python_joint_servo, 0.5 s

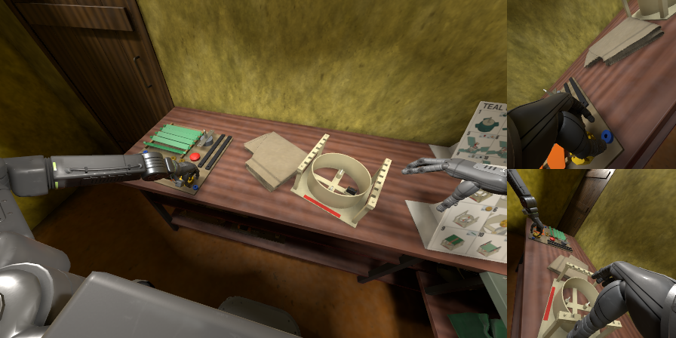R joints -11 85 17 116 115 -50 -24, 450 -300 1083, 11 28 -95, 71 65 27, 81, tips 13 -10 103, 18 89 104, 3 90 105, -11 90 102, -24 88 86. L joints 90 76 -123 107 48 -27 47, 482 354 859, 0 0 -100, -98 20 0, 20, tips 13 -17 105, 13 -62 106, 5 -37 63, -8 -34 55, -17 -33 50. Torso joints 750. Base. Head 14 49. Camera 128 19 1417, 64 16 -75, 24 -97 0
right.servo_j([-0.194, 1.485, 0.299, 2.027, 2.003, -0.872, -0.419])
right.gripper.move(0.081)
right.move_thumb(0.013, -0.010, 0.103)
right.move_index(0.018, 0.089, 0.104)
right.move_middle(0.003, 0.090, 0.105)
right.move_ring(-0.011, 0.090, 0.102)
right.move_little(-0.024, 0.088, 0.086)
left.servo_j([1.562, 1.320, -2.141, 1.867, 0.840, -0.469, 0.818])
left.gripper.move(0.020)
left.move_thumb(0.013, -0.017, 0.105)
left.move_index(0.013, -0.062, 0.106)
left.move_middle(0.005, -0.037, 0.063)
left.move_ring(-0.008, -0.034, 0.055)
left.move_little(-0.017, -0.033, 0.050)
torso.move(0.750)
base.move(0.000, 0.000, 0.000)
head.move(0.247, 0.850)

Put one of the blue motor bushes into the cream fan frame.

right.servo_j([-0.194, 1.484, 0.300, 2.027, 2.002, -0.872, -0.418])
left.servo_j([1.543, 1.312, -2.138, 1.855, 0.816, -0.459, 0.838])
left.move_ring(-0.008, -0.035, 0.054)
